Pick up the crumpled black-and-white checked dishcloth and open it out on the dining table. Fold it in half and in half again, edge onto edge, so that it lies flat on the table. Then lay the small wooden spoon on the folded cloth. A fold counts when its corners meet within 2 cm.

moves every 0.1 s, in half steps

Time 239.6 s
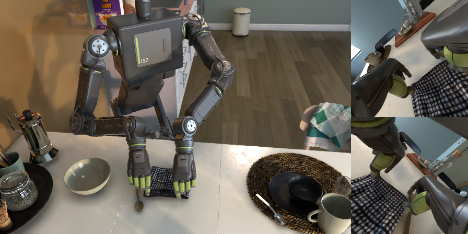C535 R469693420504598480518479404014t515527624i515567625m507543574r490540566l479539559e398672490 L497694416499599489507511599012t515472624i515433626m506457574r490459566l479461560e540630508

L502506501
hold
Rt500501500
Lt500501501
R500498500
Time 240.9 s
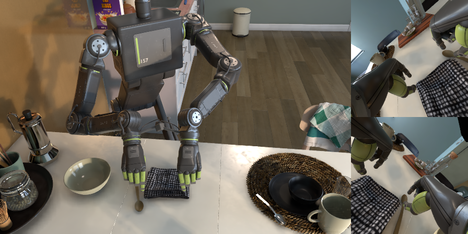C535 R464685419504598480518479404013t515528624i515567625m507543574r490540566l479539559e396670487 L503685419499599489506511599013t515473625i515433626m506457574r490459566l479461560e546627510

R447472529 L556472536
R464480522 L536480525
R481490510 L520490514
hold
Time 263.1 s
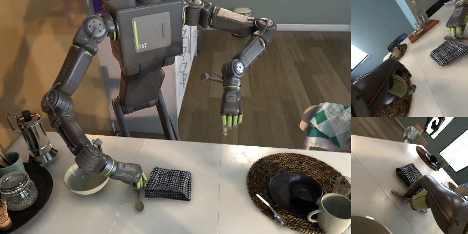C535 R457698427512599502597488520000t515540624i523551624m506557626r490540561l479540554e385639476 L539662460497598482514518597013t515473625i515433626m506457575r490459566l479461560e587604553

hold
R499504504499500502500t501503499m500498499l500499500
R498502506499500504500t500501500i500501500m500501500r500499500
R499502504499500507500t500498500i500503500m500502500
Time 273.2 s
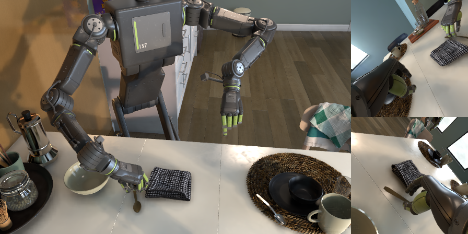C535 R457693421500600501597500523025t515527624i523566625m506566625r490540566l479539559e388634469 L539662459497598483514518597013t515473625i515433626m506457575r490459566l479461560e587604553

hold
hold
hold
R500514500
R501528498
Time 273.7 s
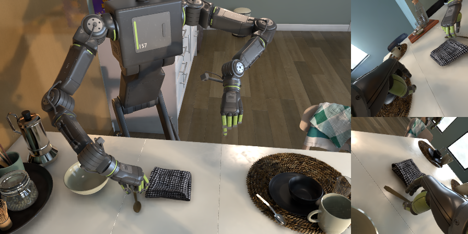C535 R457696420500600501597500523025t515527624i523566625m506566625r490540566l479539559e389634469 L539662459498598482514518597013t515473625i515433626m506457575r490459566l479461560e587604553

R502528501
R500518503
R500510503
hold
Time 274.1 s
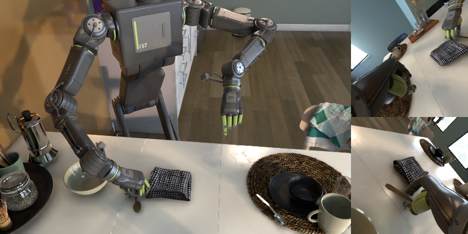C535 R457699420500600501597500523025t515527624i523566625m506566625r490540566l479539559e391636470 L539662459498598483514518597013t515473625i515433626m506457575r490459566l479461560e587604553

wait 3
Rt500505500i500495500m500496500
hold
R502496501t500505500i500495500m500496500
Rt500505500i500495500m500495500
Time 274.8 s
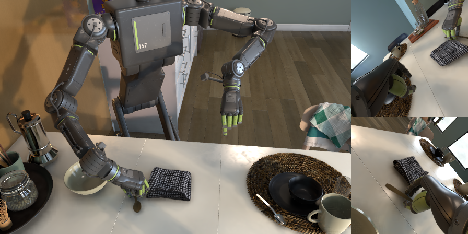C535 R457699420500600501597500523016t515531624i523562625m506563625r490540566l479539559e391636470 L539662459497598483514518597013t515473625i515433626m506457575r490459566l479461560e587604553

Rt500504500i500495500
Rt500504500i500495500m500495500
Rt500505500i500495500m500495500
Rt500500499i500500499m500495500
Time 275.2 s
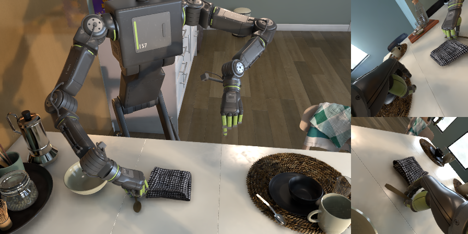C535 R457699420500600501597500523009t515534625i524557626m506558625r490540566l479539559e391636470 L539662459497598482514518597013t515473625i515433626m506457575r490459566l479461560e587604553

Rt500504499i500497499m500499500
Rt500509497i499495498m500497498r500501498l500500498
Rr500500497
Ri499495499l500500497
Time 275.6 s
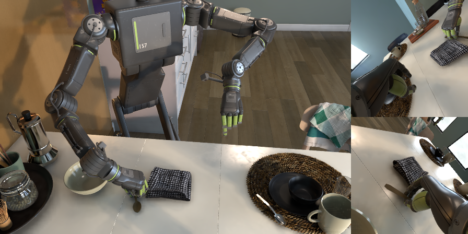C535 R457699420500600501597500523007t515535625i524557625m507557625r490540564l479539558e391636470 L539662459497598483514518597013t515473625i515433626m506457575r490459566l479461560e587604553

Rr500500497
Rr500500497l501501498
Rl501501498
hold
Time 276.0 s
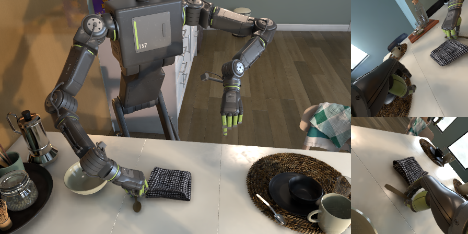C535 R457699420500600501597500523007t515535624i524557626m507557625r490540561l479540555e391636470 L539662459497598482514518597013t515473625i515433626m506457575r490459566l479461560e587604553

Rr500501498l500501498
hold
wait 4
R500494503
R500490503
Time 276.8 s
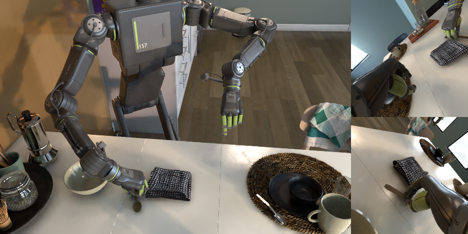C535 R457699420500600501597500523007t515535624i524556626m507557625r490541559l479541553e391636470 L539662459497598483514518597013t515473625i515433626m506457575r490459566l479461560e587604553

R499484502
R499480502
R500478503
R502478501
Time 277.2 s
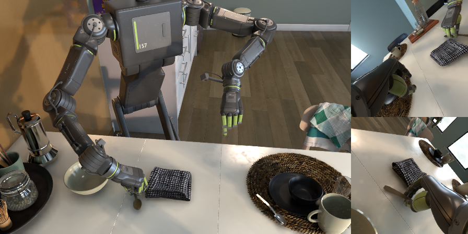C535 R457696420500600501597500523007t514535624i524556626m507557625r490541559l479541553e390635469 L539662459497598483514518597013t515473625i515433626m506457575r490459566l479461560e587604553

R500478500
R499480502
R500486503
hold
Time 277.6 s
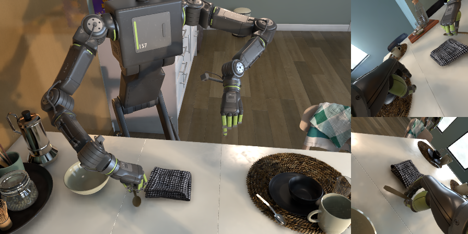C535 R457692420500600501597500523007t514535624i524556626m507557625r490541559l479541553e389633469 L539662459497598483514518597013t515473625i515433626m506457575r490459566l479461560e587604553

hold
hold
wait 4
R503484503500506500500
R507470504500514500500
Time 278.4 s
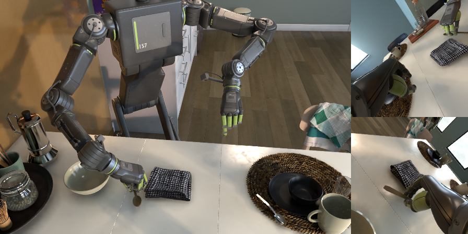C535 R458691420500600501598500521007t514535624i524556626m507557625r490541559l479541553e388633469 L539662459497598483514518597013t515473625i515433626m506457575r490459566l479461560e587604553

R510468506499522502500
R517474511500530500500
R521482515498534499500
R523490516498536499500e482500509
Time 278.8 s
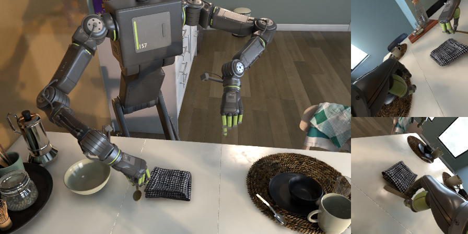C535 R461686422500600500600500501007t514535624i524556626m507557625r490541559l479541553e384633471 L539662459497598483514518597013t515473625i515433626m506457575r490459566l479461560e587604553

R524496518500536500500e486500507
R527496517500536500500
R526496519500536500500
R526498519500536500500
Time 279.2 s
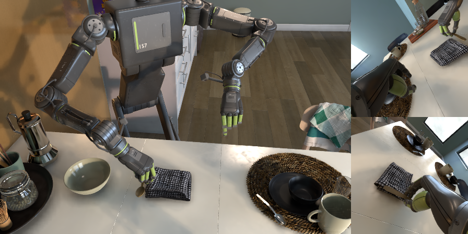C535 R467686425499600500597501474007t514535624i524556626m507557625r490541559l479541553e382633473 L539662459497598483514518597013t515473625i515433626m506457575r490459566l479461560e587604553

R526498519498536499500
R524496518498536499500
R524496518501536498500
R527496517501536498500
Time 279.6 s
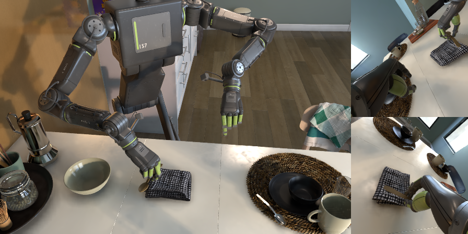C535 R472685429500600500586500450007t514535624i524556626m507557625r490541559l479541553e383637475 L539662459497598482514518597013t515473625i515433626m506457575r490459566l479461560e587604553

R527498517500536500500
R526498516500536500500
R524502515500534500500
R523508514500532500500
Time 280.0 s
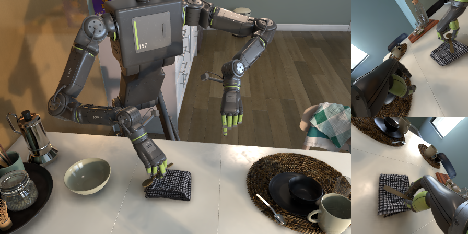C535 R478686432500600501570500429007t514535624i524556626m507557625r490541559l479541553e390644478 L539662459497598483514518597013t515473625i515433626m506457575r490459566l479461560e587604553

R519516508500524500500
R516518506500514500500
R507512504499506502500
hold
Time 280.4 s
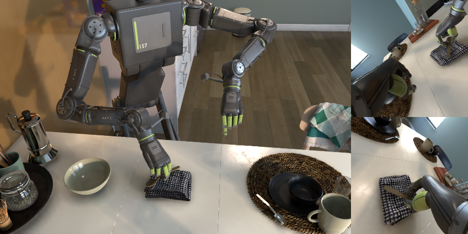C535 R481689433500600501561501421007t514535624i524556626m507557625r490541559l479541553e395648480 L539662459497598482514518597013t515473625i515433626m506457575r490459566l479461560e587604553

hold
hold
R500500500
R501504498
R503508497
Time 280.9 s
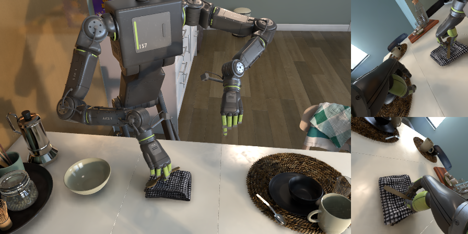C535 R481690433500600500561500421007t514535624i524556626m507557625r490541559l479541553e395648480 L539662460497598482514518597013t515473625i515433626m506457575r490459566l479461560e587604553

R501508496
R501508496
R501508498
R501508498
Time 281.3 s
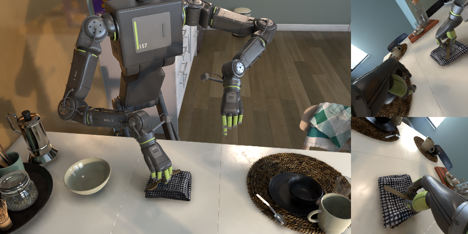C535 R482692432500600500561500421007t514535624i524556626m507557625r490541559l479541553e396648480 L539662459497598482514518597013t515473625i515433626m506457575r490459566l479461560e587604553

R500508497
R501508496
R503506497
hold
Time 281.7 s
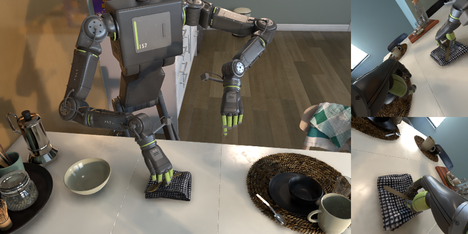C535 R482694431499600500561501421007t514535624i524556626m507557625r490541559l479541553e397649480 L539662460497598482514518597013t515473625i515433626m506457575r490459566l479461560e587604553

R499498502
hold
hold
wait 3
R497500500
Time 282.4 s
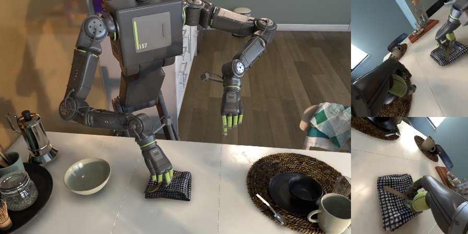C535 R482694431500600500561500421007t514535624i524556626m507557625r490541559l479541553e397649480 L539662459497598482514518597013t515473625i515433626m506457575r490459566l479461560e587604553

hold
R499498502
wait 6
Rt501504499i500498499m500498499
Rt500501500i500499500m500499500
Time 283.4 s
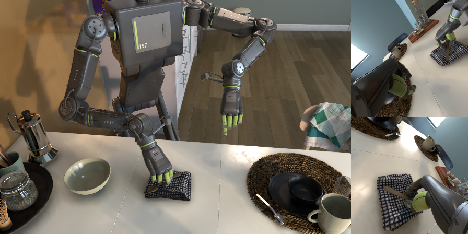C535 R482694431500600500561500421007t514535624i524556626m507557625r490541559l479541553e397649480 L539662459497598482514518597013t515473625i515433626m506457575r490459566l479461560e587604553

Rt500498500i500502500m500502500
Rt500496500i500504500m500505500
Rt500490499i501511499m500511499r500500502l500499501
Ri500511500m500509500r500500503l500500502
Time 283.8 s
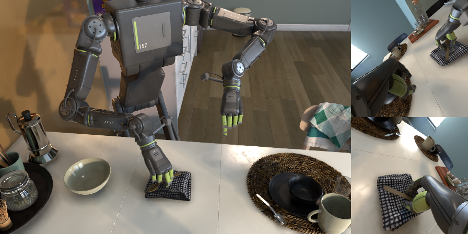C535 R482694431500600500561500421020t514529624i525563625m507564625r490541560l478540554e397649480 L539662459497598482514518597013t515473625i515433626m506457575r490459566l479461560e587604553

Rt501495500i499507500r500500504l500500503
Ri499502500m499501500r500500504l500500503
Rr500500502
Rt500501500r500500502l500500502
Rr500500502l500500501
hold
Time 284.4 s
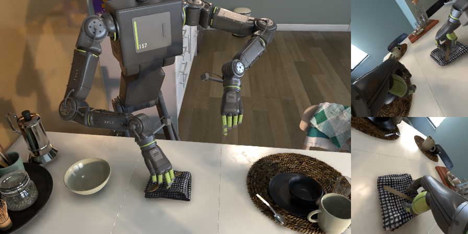C535 R482694431500600500561500421027t515526624i524567625m506567625r490540565l478540558e397649480 L539662459497598482514518597013t515473625i515433626m506457575r490459566l479461560e587604553

R499496502l500499501
R499494502l501499502
R499488502l501499501
R499482502
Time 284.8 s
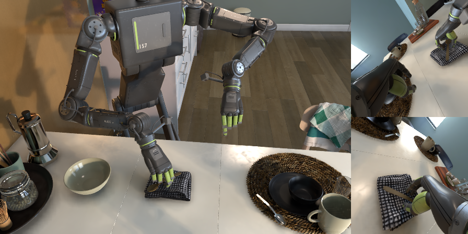C535 R482693431500600500561500421027t515526624i524567625m506567625r490540566l479539559e396649480 L539662459497598482514518597013t515473625i515433626m506457575r490459566l479461560e587604553

R499472502
R499460502
R496448502
R489434501500502500500
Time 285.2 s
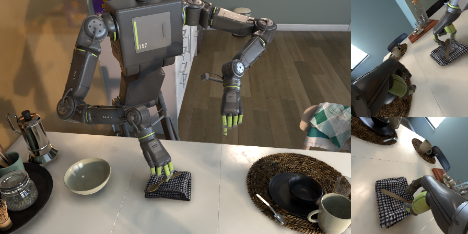C535 R481684431500600500561500421027t515526624i524567625m506567625r490540566l479539559e396647478 L539662459497598482514518597013t515473625i515433626m506457575r490459566l479461560e587604553

R480424502
R470420501
R465426502
R463434500
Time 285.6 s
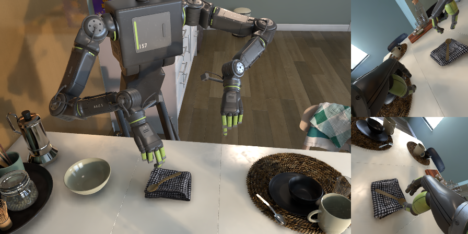C535 R475668431500600500560500420027t515526624i524567625m506567625r490540566l479539559e391642475 L539662459497598482514518597013t515473625i515433626m506457575r490459566l479461560e587604553

R466448500
R474464499
R486478501
hold
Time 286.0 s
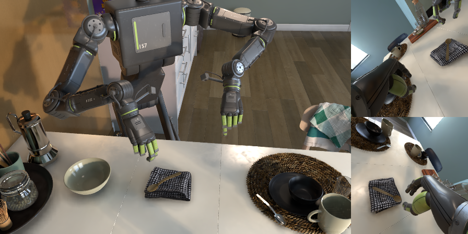C535 R471661430500600500560500420027t515526624i524567625m506567625r490540566l479539559e387638473 L539662459497598483514518597013t515473625i515433626m506457575r490459566l479461560e587604553

R499496502
R499498502
hold
hold
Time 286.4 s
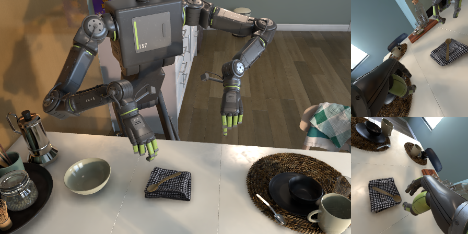C535 R471661430500600500560500420027t515526624i524567625m506567625r490540566l479539559e387638473 L539662459497598483514518597013t515473625i515433626m506457575r490459566l479461560e587604553

hold
hold
hold
hold
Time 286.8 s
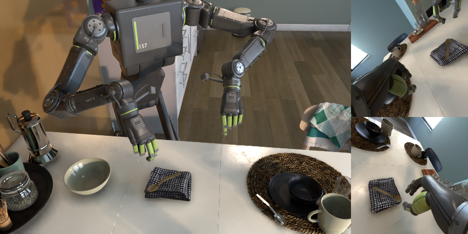C535 R471661430500600500560501420027t515526624i524567625m506567625r490540566l479539559e387638473 L539662459497598482514518597013t515473625i515433626m506457575r490459566l479461560e587604553

done
